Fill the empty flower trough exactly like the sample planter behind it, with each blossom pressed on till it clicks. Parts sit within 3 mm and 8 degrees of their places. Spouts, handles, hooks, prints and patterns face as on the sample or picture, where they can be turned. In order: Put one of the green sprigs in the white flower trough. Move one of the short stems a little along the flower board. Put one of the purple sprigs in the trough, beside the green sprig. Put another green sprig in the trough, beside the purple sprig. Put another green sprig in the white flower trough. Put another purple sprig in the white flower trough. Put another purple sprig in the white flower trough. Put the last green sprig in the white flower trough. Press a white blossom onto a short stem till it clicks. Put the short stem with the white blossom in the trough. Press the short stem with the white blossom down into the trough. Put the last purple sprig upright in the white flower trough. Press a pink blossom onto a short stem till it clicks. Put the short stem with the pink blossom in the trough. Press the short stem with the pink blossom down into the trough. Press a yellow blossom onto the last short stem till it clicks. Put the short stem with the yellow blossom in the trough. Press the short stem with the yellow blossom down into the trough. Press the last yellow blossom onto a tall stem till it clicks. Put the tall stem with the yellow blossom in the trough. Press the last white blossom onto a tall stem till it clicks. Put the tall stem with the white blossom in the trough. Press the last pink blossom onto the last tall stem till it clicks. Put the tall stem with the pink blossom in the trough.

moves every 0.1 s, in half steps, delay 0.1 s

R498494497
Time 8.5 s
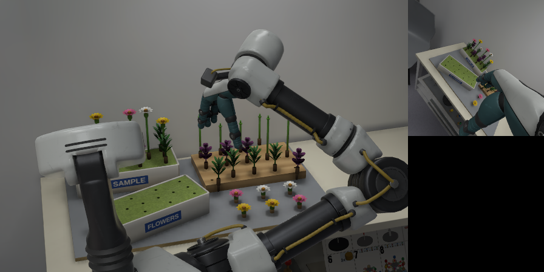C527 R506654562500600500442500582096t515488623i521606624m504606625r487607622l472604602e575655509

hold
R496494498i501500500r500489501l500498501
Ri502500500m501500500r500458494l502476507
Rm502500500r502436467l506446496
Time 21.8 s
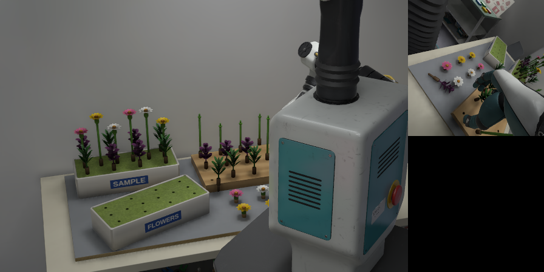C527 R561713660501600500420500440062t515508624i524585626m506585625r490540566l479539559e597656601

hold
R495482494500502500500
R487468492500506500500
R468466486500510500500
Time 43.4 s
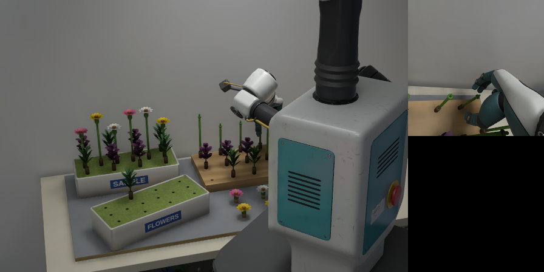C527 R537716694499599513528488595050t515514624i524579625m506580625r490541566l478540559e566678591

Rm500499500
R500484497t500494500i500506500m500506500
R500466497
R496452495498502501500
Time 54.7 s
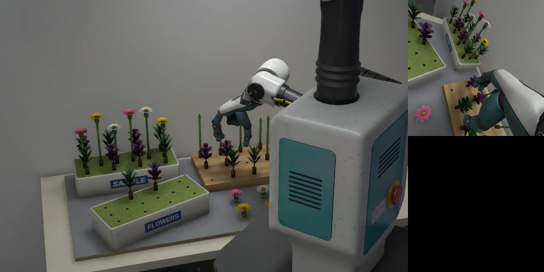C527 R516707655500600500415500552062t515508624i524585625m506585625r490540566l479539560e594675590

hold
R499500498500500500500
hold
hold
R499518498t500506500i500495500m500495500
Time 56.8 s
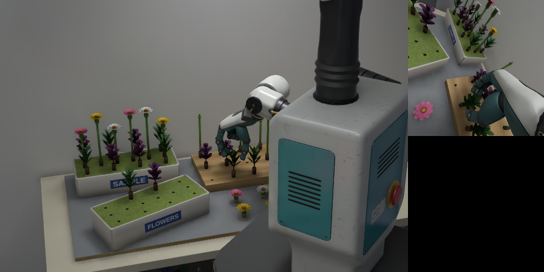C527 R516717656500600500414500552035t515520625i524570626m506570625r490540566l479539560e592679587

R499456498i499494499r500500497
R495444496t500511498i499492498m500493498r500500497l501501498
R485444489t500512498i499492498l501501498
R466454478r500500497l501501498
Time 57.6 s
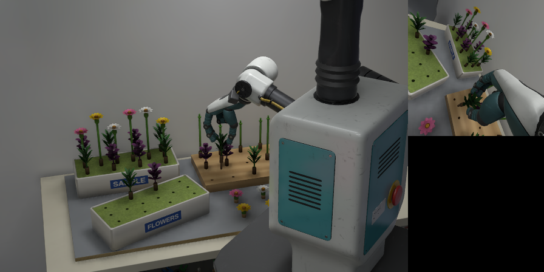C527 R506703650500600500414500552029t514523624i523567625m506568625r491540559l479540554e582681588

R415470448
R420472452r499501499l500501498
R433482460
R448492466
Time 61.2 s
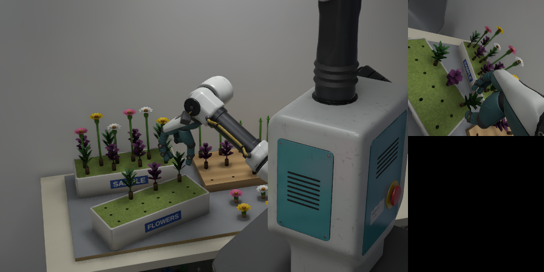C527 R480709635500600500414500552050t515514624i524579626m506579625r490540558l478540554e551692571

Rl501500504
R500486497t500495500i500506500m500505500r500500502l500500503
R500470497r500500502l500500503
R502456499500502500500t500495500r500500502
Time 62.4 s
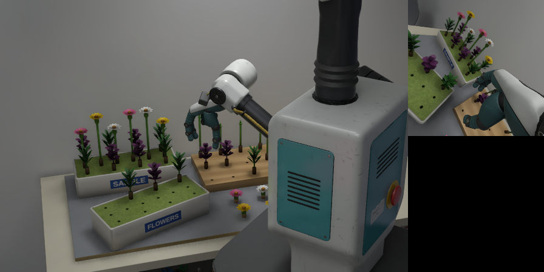C527 R499701644500600500429500570062t515508624i524586625m506585625r490540566l479539560e567689580

R595506542502538499500
R592508541502536499500
R590508541500532500500
R579510534500528500500
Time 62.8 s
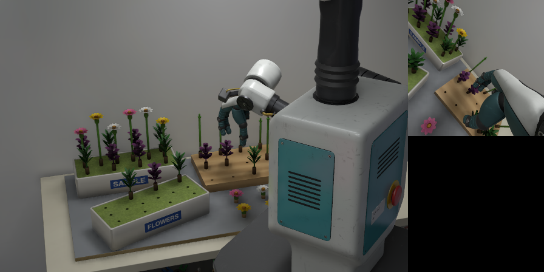C527 R518703653500600500449500586062t515508624i524586625m506585625r490540566l479539560e589682585

R566514529500522500500
R543520518500514500500
R521524509502510499500
R507520500502506499500
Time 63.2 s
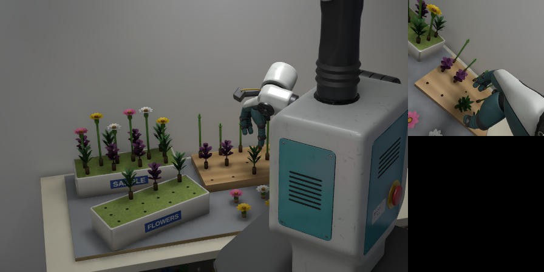C527 R530707659500600500461500592062t515508624i524586625m506585625r490540566l479539560e604672588

R500510497
hold
hold
hold
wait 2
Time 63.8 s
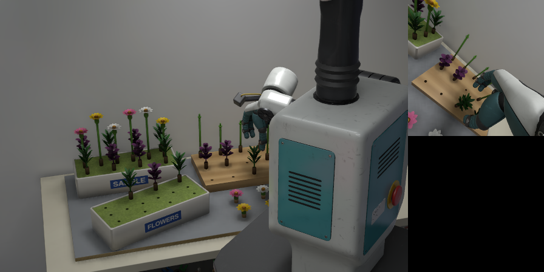C527 R531709659500600500463500593062t515508624i524586625m506585625r490540566l479539560e603674587

R497496500
hold
hold
hold
R499518498t500506500i500495500m500495500
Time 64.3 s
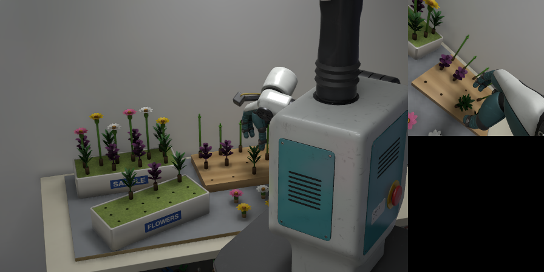C527 R531709659500600500463500593062t515508624i524586625m506585625r490540566l479539560e603674587

R497538500
R497540500m500495500
R497528500t500504500i500495500m500495500
R499516498t500504500i500495500m500495500
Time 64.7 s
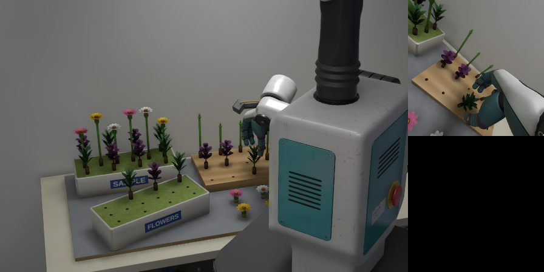C527 R530715659500600500463500593052t515513624i524581625m506580625r490540566l479539560e600678584

Rt500504500i500495500m500495500
Rt500504500i500495500m500495500
Rt500504500i500495500m500495500
Rt500504500i500495500m500495500
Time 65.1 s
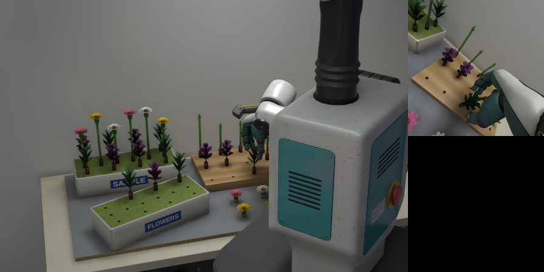C527 R530717659500600500463500593042t515518624i524575626m506574625r490540566l479539560e599680583

Rt500504500i500495500m500495500
Rt500504500i500495500m500495500
Rt499500500i500499500m501500500
Rt500505499i500498499m500499499r500500499
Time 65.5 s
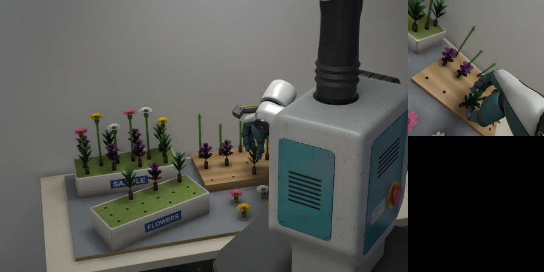C527 R530717659500600500463500593034t515520625i524570626m506569625r490540566l479539560e599680583

Rt501511498i499496499m500497499r500500497l501501498
Rt501514497i499494498m500494498
R499486498r500500497l501500497
R499468498i499492499m500493498r500500497l500500497
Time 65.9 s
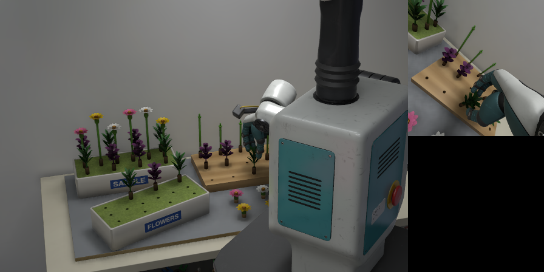C527 R530717659500600500463500593032t515523624i524570625m506569625r490540564l479540558e599680583

R499446498500496500500t501512498r500500497
R496430495500490500500r500500497l500500498
R485430486500484500500r500500497l500501498
R467442472500478500500
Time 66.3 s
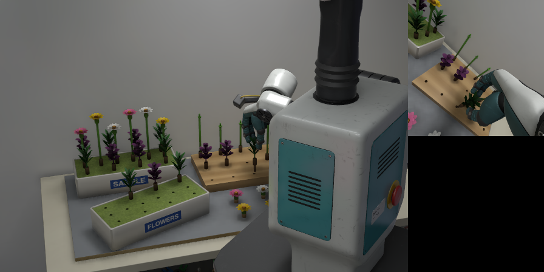C527 R530709659500600500460500592029t515523624i523568626m507567625r490540560l479539555e603674587

R447460455500472500500i500495498r500501498l500501498
R430472442500468500500
R421482436498464501500
R422488438500460500500r499501499l500501498
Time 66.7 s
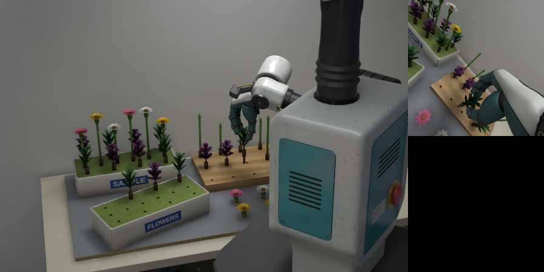C527 R521700651500600501444500583028t515524624i524567625m507567625r491541558l479541553e599675588

R426492440500460500500
R430492442500460500500
R431492444498460501500r500501499
R433492445500460500500
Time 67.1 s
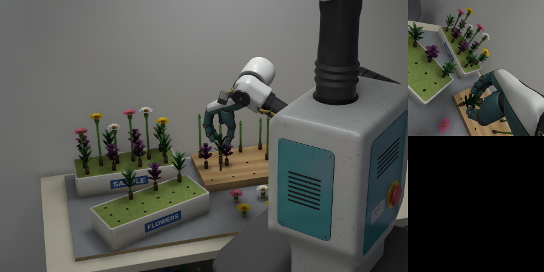C527 R505698639500600500423500564028t515524624i524567625m507567625r490541557l478542551e583685583

R434494444500460500500
R435494446500462500500
R437494447500462500500t501512497i499494499m499494498r500501500
R437492447500460500500
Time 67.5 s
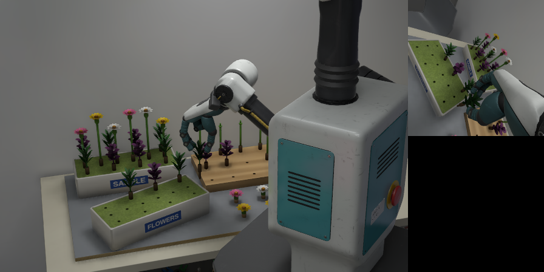C527 R492697628500600500408500540028t515524624i524567625m507567625r490542556l478542551e567691577

R437492444500460500500
R436492443498460501500
R434494444498462501500
R433492442500462500500
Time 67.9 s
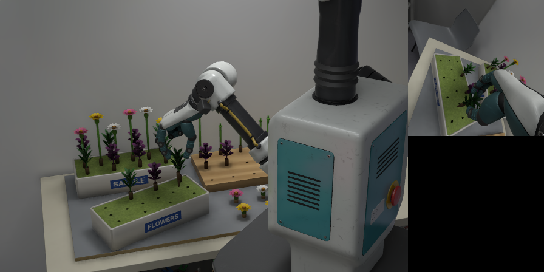C527 R478697618500600500401500513027t516525624i523567625m506567625r490543556l478542551e551692572

R430492442500460500500
R428492439500460500500
R426494436500462500500
R423494432500462500500
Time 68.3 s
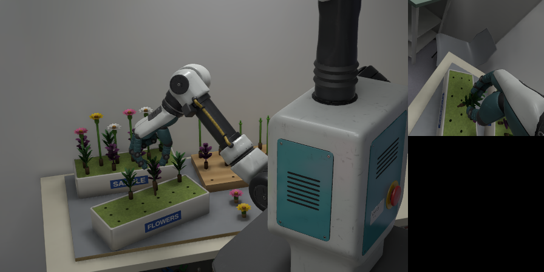C527 R464696606500600500401500485027t516525624i523567625m506567625r490543556l478542551e534689565

R426498436500466500500
R433502442501472502500
R452510458501480502500
R474518474500486500500
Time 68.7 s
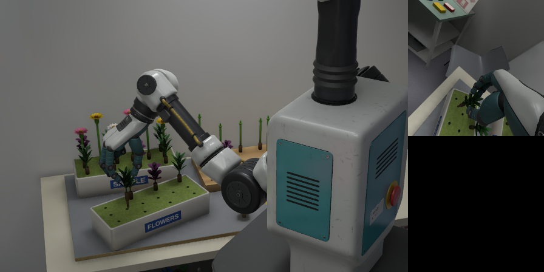C527 R449696594500600500408500462027t516525624i523567625m506567625r490543556l478542551e520683557

R490518490500492500500
hold
R500500497
hold
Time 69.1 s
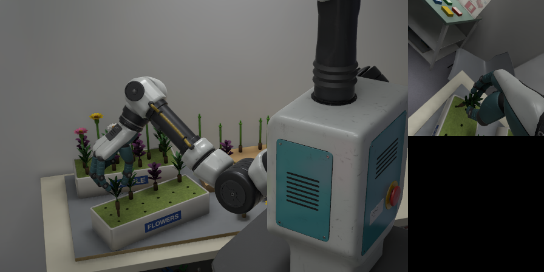C527 R445700591500600500411500455027t516525624i523567625m506567625r490543556l478542551e518681555

hold
Rt500511498i500494499
hold
R502496496
hold
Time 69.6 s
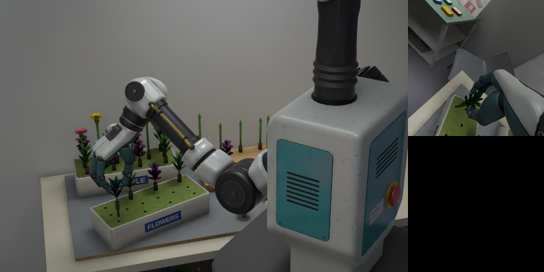C527 R445700591500600500411500455027t515525624i524567625m506567625r490543556l478542551e518682555

hold
R500498497
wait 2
R502504496
R501512494
R501516494
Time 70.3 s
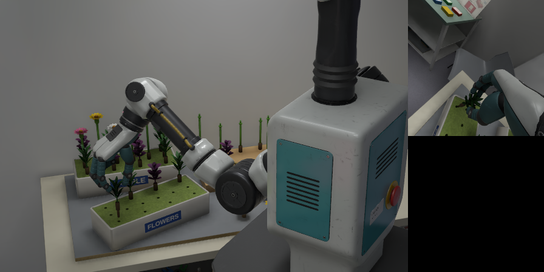C527 R445700591500600500411500455027t515525624i524567625m506567625r490543556l478542551e518682554

R499516496
hold
hold
hold
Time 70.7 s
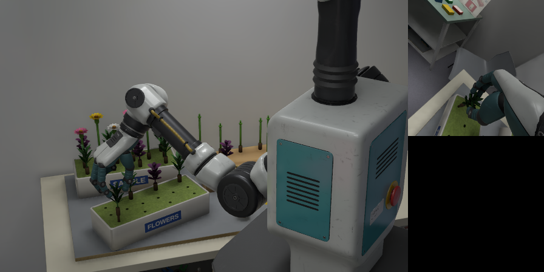C527 R445704590500600500411500455027t515525624i524567625m506567625r490543556l478542551e519683554

R502512499t501517495i499492498m500492498
R500524500t501519495i499491498
R502530499t501520494i499490497m500490497
R502528499t501519495
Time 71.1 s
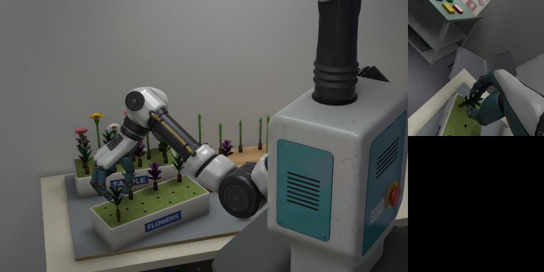C527 R445706591500600500411500455026t515526624i524566625m506566625r490543556l478542551e519683554

R502518499
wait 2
R500502497t500510498i499496499m500496499
R500498497t500499500i500500501m500500501
Rt500498500i500502500m500502500
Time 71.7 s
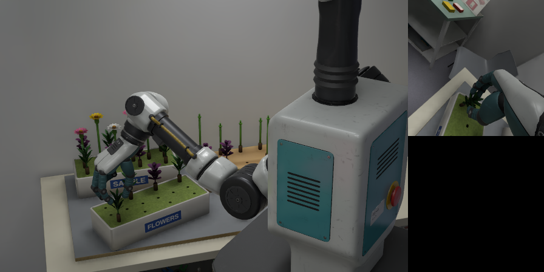C527 R445708591500600500411500455025t515526624i524565625m506565625r490543556l478542551e520684553

Rt500496500i500504500m500504500
Rt500490500i500512500m500512500r500499502l500499501
Rt500489500i500513500m500514500r500498504l501498505
Rt500493500i500509500m500509500r500499503l500499504
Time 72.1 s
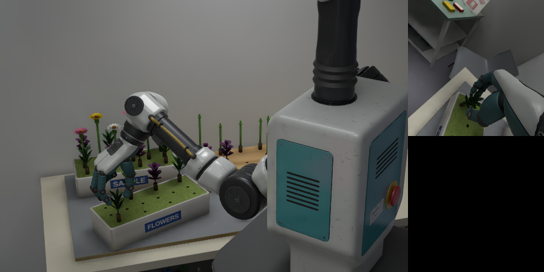C527 R445709591500600500411500455035t515520624i524571625m506571625r490543557l478541551e520684553

Rt500498500m500503500r500499506l501498504
Rt500501500m500499500l500499504
R500486497t500495500i499506500m500505500r500499505l501499504
R500470497m500506500r500500502
